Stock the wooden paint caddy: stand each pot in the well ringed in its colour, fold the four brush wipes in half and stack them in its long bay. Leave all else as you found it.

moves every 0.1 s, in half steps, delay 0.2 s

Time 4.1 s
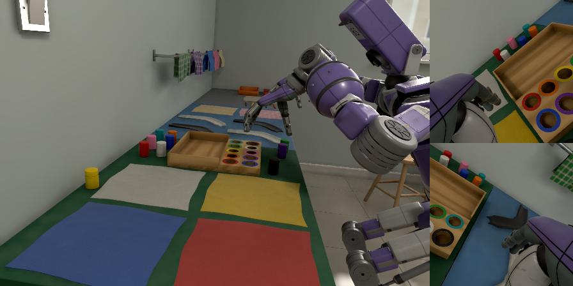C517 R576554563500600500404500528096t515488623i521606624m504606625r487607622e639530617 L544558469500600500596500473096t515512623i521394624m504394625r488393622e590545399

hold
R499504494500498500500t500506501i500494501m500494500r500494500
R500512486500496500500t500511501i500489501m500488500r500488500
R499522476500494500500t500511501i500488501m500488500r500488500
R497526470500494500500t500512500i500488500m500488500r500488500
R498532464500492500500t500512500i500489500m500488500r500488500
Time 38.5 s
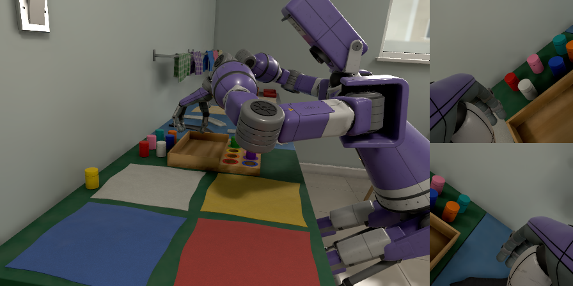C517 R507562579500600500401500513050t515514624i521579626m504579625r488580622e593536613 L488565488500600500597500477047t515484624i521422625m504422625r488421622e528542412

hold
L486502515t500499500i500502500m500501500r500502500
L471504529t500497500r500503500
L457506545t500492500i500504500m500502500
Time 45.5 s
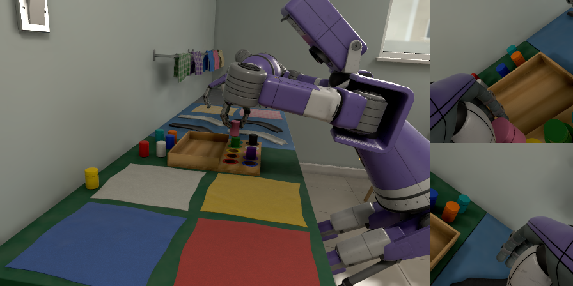C517 R507562579500600500401500513050t515514624i521579626m504579625r488580622e593536613 L527567516499600500599501486027t515474624i522431625m504432625r488437622e521524442

L549534494498498498500t502487497e509474529
L525544497e497508522
L508546499
L502542500
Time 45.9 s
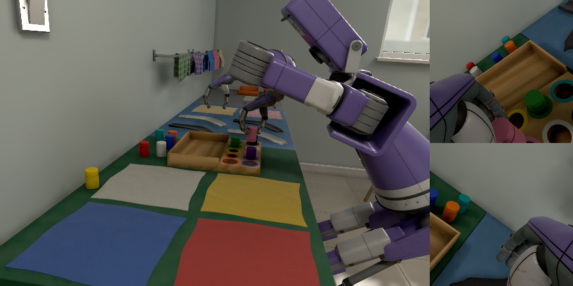C517 R507562579500600500401500513050t515514624i521579626m504579625r488580622e593536613 L539571514499600500599501487027t515474624i522431625m504432625r488437622e524511448

L500532500
L500518500
hold
hold
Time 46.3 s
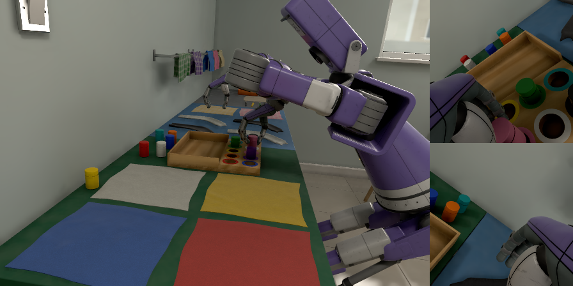C517 R507562579500600500401500513050t515514624i521579626m504579625r488580622e593536613 L540579514500600500599500487027t516474624i522431625m504433625r488437622e523516450

hold
L500502502
L500504502
L500506502
L500504500
L500506500
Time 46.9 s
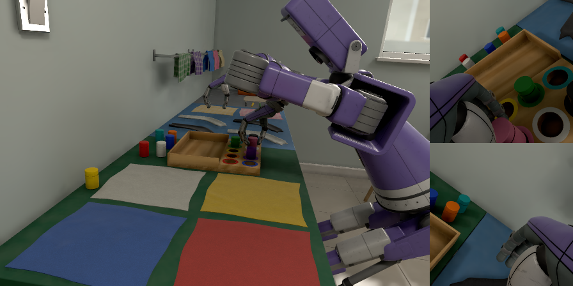C517 R507562579500600500401500513050t515514624i521579626m504579625r488580622e593536613 L540580514500600500599500487027t516474624i522431625m504433625r488437622e523517451

L500510500
L500512500
L500510500
L500510500
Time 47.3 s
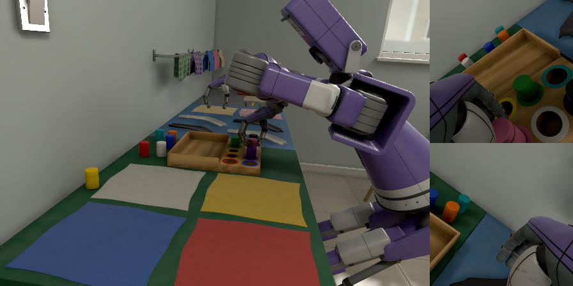C517 R507562579500600500401500513050t515514624i521579626m504579625r488580622e593536613 L540582514500600500599500487027t516474624i522431625m504433625r488437622e523518451

L500510500
L500510500
L500510500
hold
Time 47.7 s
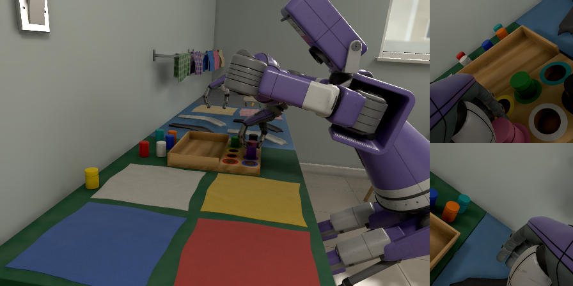C517 R507562579500600500401500513050t515514624i521579626m504579625r488580622e593536613 L540584514500600500599500487027t516474624i522431625m504433625r488437622e522519452

hold
hold
Lt501493498i499504499m500502499
Lt499500500i500501500m500501500
Lt500501500i500499500m500499500r500499500
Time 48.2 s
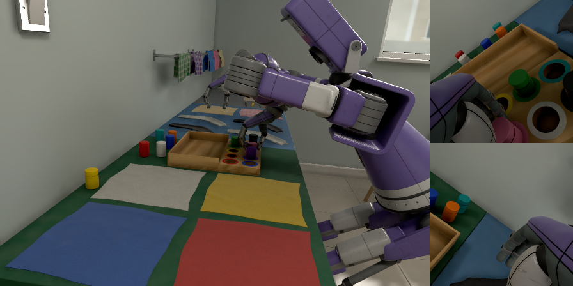C517 R507562579500600500401500513050t515514624i521579626m504579625r488580622e593536613 L540585514500600500599500487027t516474624i522431625m504433625r488437622e522520452

Lt500501500i500498500m500498500r500498500
Lt500502500i500498500m500497500r500497500
Lt500503500i500497500m500497500r500496500
Lt500506500i500495500m500495500r500490500
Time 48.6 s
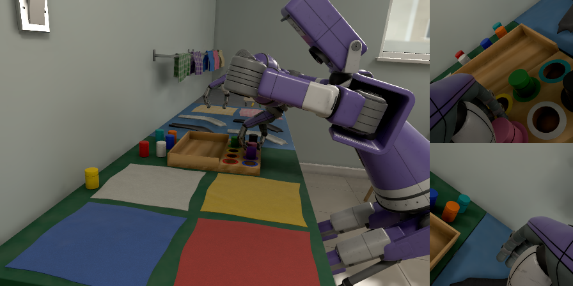C517 R507562579500600500401500513050t515514624i521579626m504579625r488580622e593536613 L540585514500600500599500487031t515476624i522429625m504431625r488435622e522520452

Li500497500m500495500r500490500
hold
hold
Li499500500
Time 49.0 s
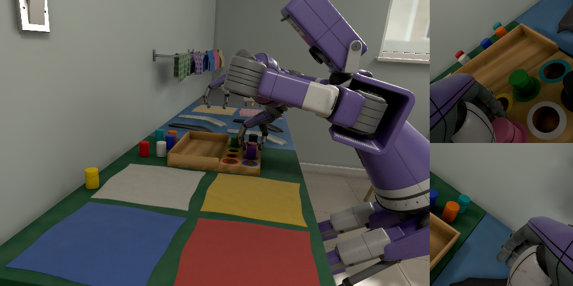C517 R507562579500600500401500513050t515514624i521579626m504579625r488580622e593536613 L540585514500600500599500487041t515481624i522425625m504425625r488425622e522520452

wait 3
L500486500
L500470500
L500452500e507466489
L498442500e508460483
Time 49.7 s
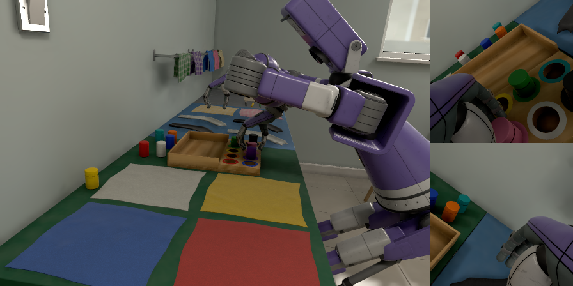C517 R507562579500600500401500513050t515514624i521579626m504579625r488580622e593536613 L540584514500600500599500487043t515482624i521425625m504424625r488423622e522520452

L482440498500502500500e509468473
L460448497500504500500e507478459
L430470494500508500500e503496442
L410488494500510500500e499512436
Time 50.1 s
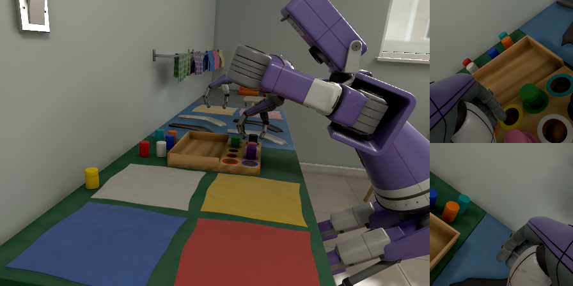C517 R507562579500600500401500513050t515514624i521579626m504579625r488580622e593536613 L539573514500600500599500487043t515482624i521425625m504424625r488423622e524513448

L400500493500510500500e499520439
L398502492500510500500e500522448
L398502492500512500500e501522456
L396502492502512500500e502520464
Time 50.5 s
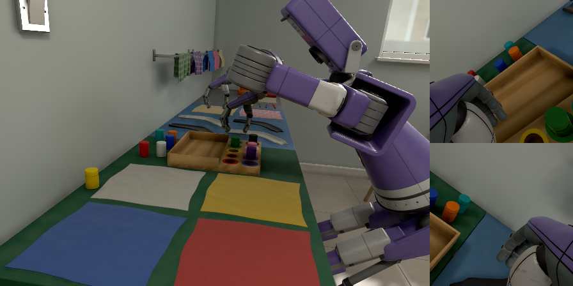C517 R507563579500600500401500513050t515514624i521579626m504579625r488580622e593536613 L522570513500600500598500481043t515482624i521425625m504424625r488423622e524514436

L396502494502510502500
L398500494502510502500
L398500494500512502500
L398500492500512500500e496512498
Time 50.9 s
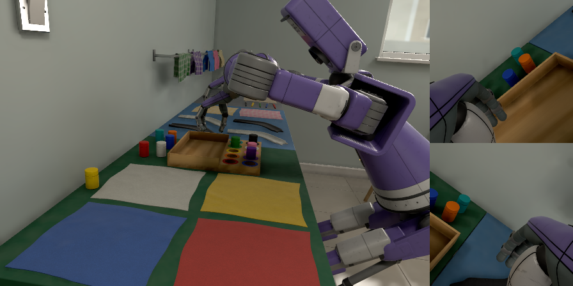C517 R507562579500600500401500513050t515514624i521579626m504579625r488580622e593536613 L501570511500600500596500473043t515482624i521425625m504424625r488423622e524518429

L400502493500510500500
L398502494502510502500
L398502496502510502500
L400502495500510502500
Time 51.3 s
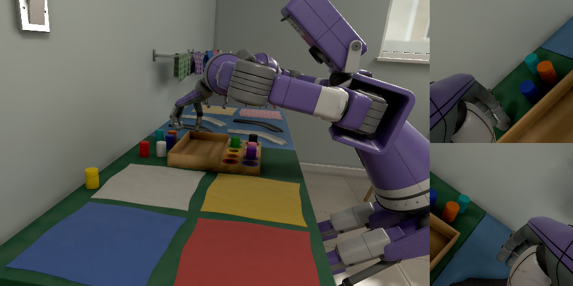C517 R507562579500600500401500513050t515514624i521579626m504579625r488580622e593536613 L480570510501600499594499466043t515482624i521425625m504424625r488423622e524521428

L406500495500510500500e491514539
L414500496502510500500e493510541
L424504497502510502500
L436510499500508502500
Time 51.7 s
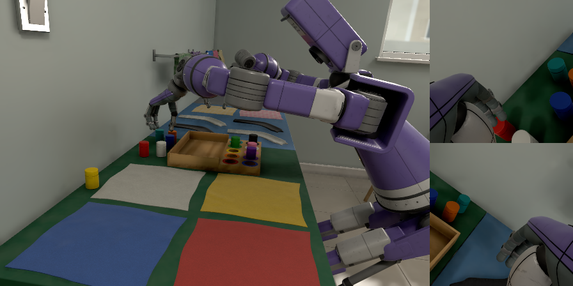C517 R507562579500600500401500513050t515514624i521579626m504579625r488580622e593536613 L459570508501600499591499459043t515482624i521425625m504424625r488423622e522525434

L458520501
L480530502
L492532499
L498528500
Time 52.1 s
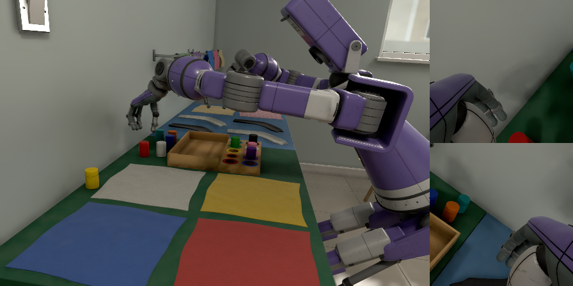C517 R507562579500600500401500513050t515514624i521579626m504579625r488580622e593536613 L447571508500600500589499454043t515482624i521425625m504424625r488423622e520529443

L502518502
L502506502
hold
hold
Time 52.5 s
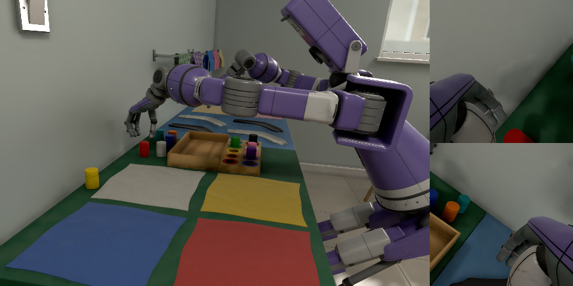C517 R507562579500600500401500513050t515514624i521579626m504579625r488580622e593536613 L445577508500600500589500454043t515482624i521425625m504424625r488423622e520532444

L500510500
L500520500
L500528500
L500528500
L500528500
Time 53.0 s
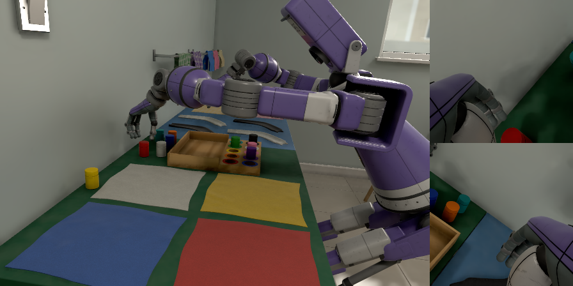C517 R507562579500600500401500513050t515514624i521579626m504579625r488580622e593536613 L445580508500600500589500454043t515482624i521425625m504424625r488423622e520533443

L500524500
L500520500
L500516500
L500510500
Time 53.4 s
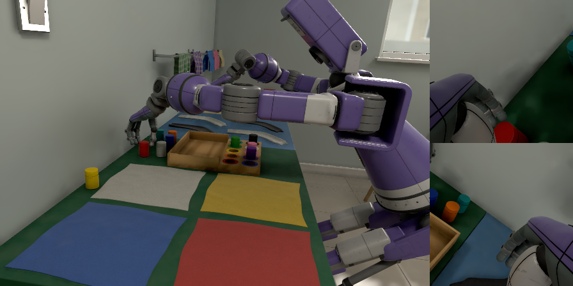C517 R507562579500600500401500513050t515514624i521579626m504579625r488580622e593536613 L445585508500600500589500454043t515482624i521425625m504424625r488423622e520535443

hold
hold
Lt500497500i500503500m500502500r500503500
Lt500491500i500505500m500508500r500509500
Lt500495500i500505500m500510500r500506500
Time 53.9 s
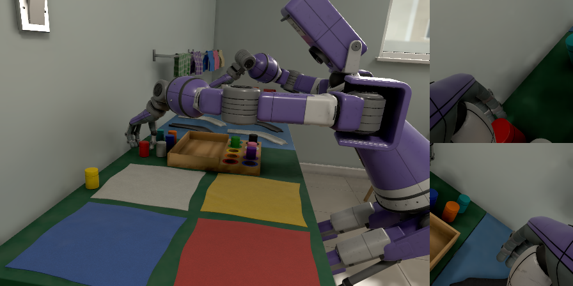C517 R507562579500600500401500513050t515514624i521579626m504579625r488580622e593536613 L445587508500600500589500454043t515482624i521425625m504424625r488423622e520537443

Lt500496500i500505500m500505500r500506500
Lt500496500i500505500m500504500r500504500
Lt500498500i500501500m500501500r500506500
Lt500492498i500503499m500502499
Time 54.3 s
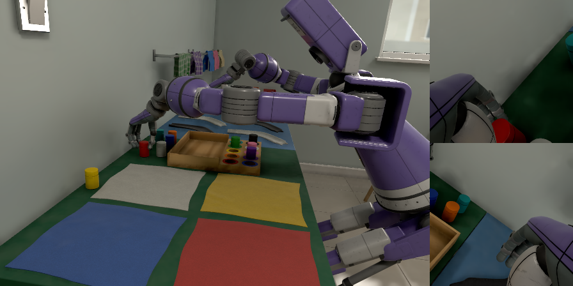C517 R507562579500600500401500513050t515514624i521579626m504579625r488580622e593536613 L445587508500600500589500454030t515476624i521430626m504432625r488431622e520537443

Lt501487496i500506498m501503498
Lt501486496i500507498m501504498
Lt501487497i500509498m500506499r500501500
hold
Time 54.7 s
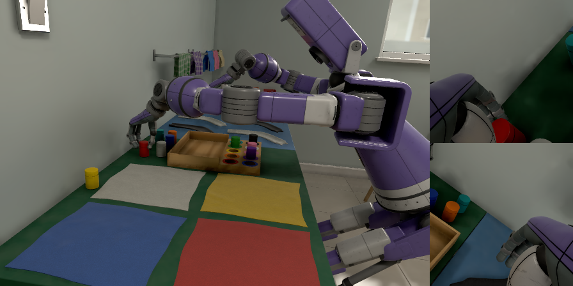C517 R507562579500600500401500513050t515514624i521579626m504579625r488580622e593536613 L445587508500600500589500454028t515474624i521431625m504432625r488437622e520537443

hold
hold
L500482500e500484500
L500462500
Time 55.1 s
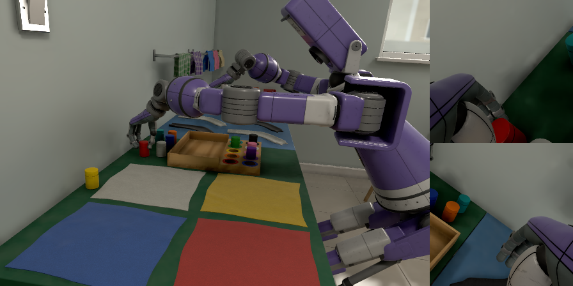C517 R507562579500600500401500513050t515514624i521579626m504579625r488580622e593536613 L445587508500600500589500454027t516474624i521431625m503433626r488437622e520537443

L498438500
L502428498
L508422497500502500500
L523424495500504500500
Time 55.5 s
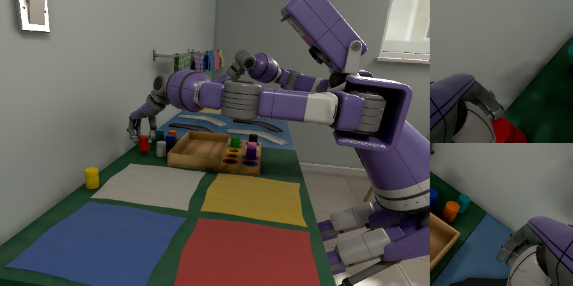C517 R507562579500600500401500513050t515514624i521579626m504579625r488580622e593536613 L445581508500600500589500454027t516474624i521431625m503433626r488438622e520533443

L550450488500512500500e508466449
L577474481500518500500
L594494473500522500500
L600502473500524498500
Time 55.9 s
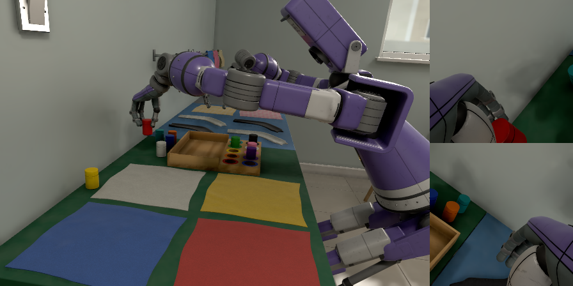C517 R507562579500600500401500513050t515514624i521579626m504579625r488580622e593536613 L450566507500600500587500451027t516474624i521431625m503433626r488438622e521526439

L602504473500524498500
L602504473500524498500e527498425
L604504472500524498500
L604502474500524498500
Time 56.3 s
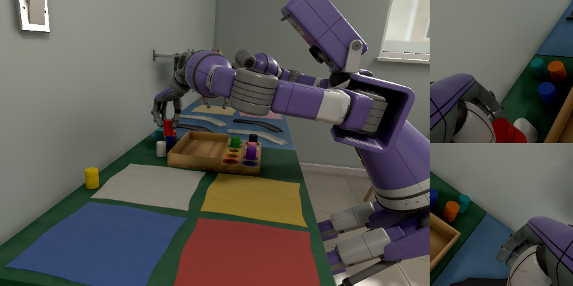C517 R507562579500600500401500513050t515514624i521579626m504579625r488580622e594536613 L470566501499600500578501438027t516474624i521431625m503433626r488438622e525525421

L602504473498524498500
L604504474498524498500
L604504474500524498500e534500446
L602504473500524498500
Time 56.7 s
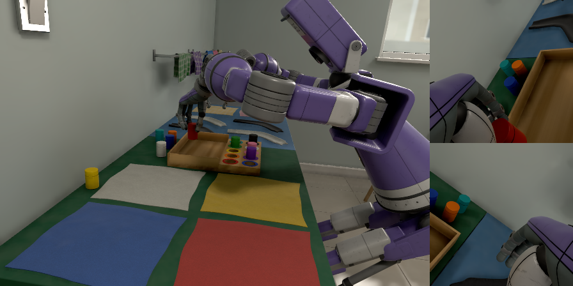C517 R507562579500600500401500513050t515514624i521579626m504579625r488580622e593536613 L490566496499600500567501426027t516474624i521431625m503433626r488438622e531526407

L594504475500524498500
L585510478498522498500
L562520485500516498500
L541534491500510498500
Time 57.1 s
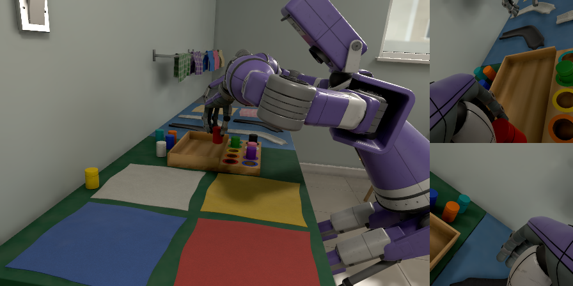C517 R507562579500600500401500513050t515514624i521579626m504579625r488580622e594536613 L508567491499600500556501417027t516474624i521431625m503433626r488438622e538526397

L521544494
L508548499
L502542500500500498500
L500530500
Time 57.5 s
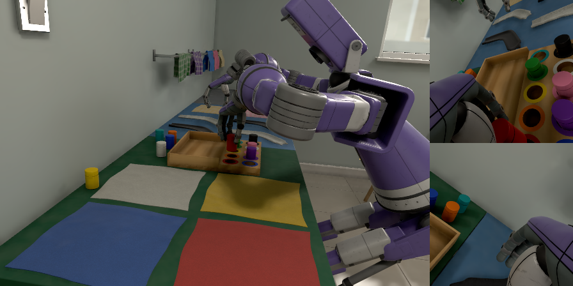C517 R507562579500600500401500513050t515514624i521579626m504579625r488580622e594536613 L520573488499600500547501412027t516474624i521431625m503433626r488438622e541530392

L498516500
Li499508498m501506497
L500500500
hold
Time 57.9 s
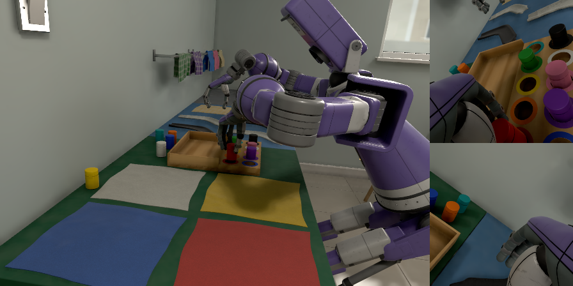C517 R507562579500600500401500513050t515514624i521579626m504579625r488580622e594536613 L520579488500600500547500412027t516474624i521431625m503433626r488438622e541533392

L500500500
L498502500
L496506500
L496508500
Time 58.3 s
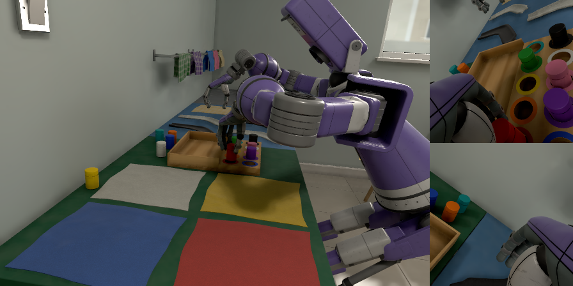C517 R507562579500600500401500513050t515514624i521579626m504579625r488580622e594536613 L520580488500600500547500412027t516475624i521431625m504433625r488438622e541533392

L498508500
L498508500
L500508500e500496502
L500510500
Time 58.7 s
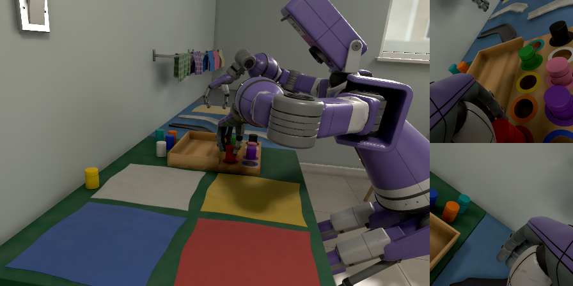C517 R507562579500600500401500513050t515514624i521579626m504579625r488580622e594536613 L520581488500600500547500412027t516475624i521431625m504433625r488438622e541534392

L500510500
L500510500
L500510500
L500510500
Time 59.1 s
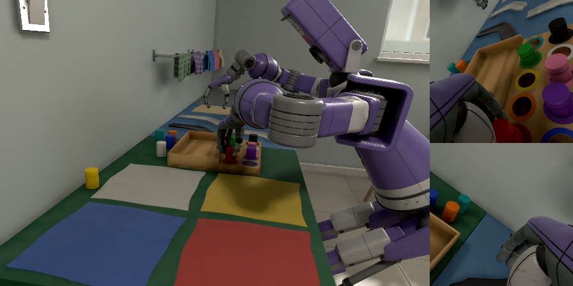C517 R507562579500600500401500513050t515514624i521579626m504579625r488580622e594536613 L520583488500600500547500412027t516475624i521431625m504433625r488438622e541534392

L500510500
L500506500
hold
hold
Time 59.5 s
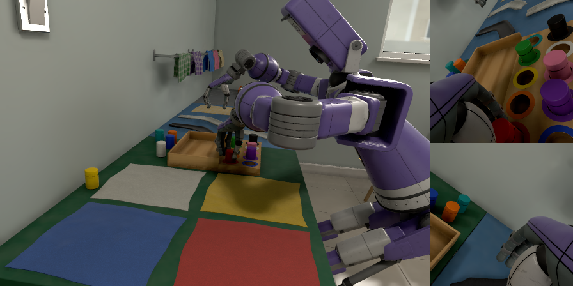C517 R507562579500600500401500513050t515514624i521579626m504579625r488580622e594536613 L519585488500600500547500412027t516475624i521431625m504433625r488438622e541535392

L500502500t500493498i500504499m500502499
Lt500501500i500501500m500501500
Li500499500m500499500r500499500
Lt500501500i500498500m500498500r500498500
Lt500501500i500497500m500497500r500497500
Lt500502500i500497500m500497500r500496500
Lt500505500i500495500m500494500r500490500
Lr500489500
Lm500496500
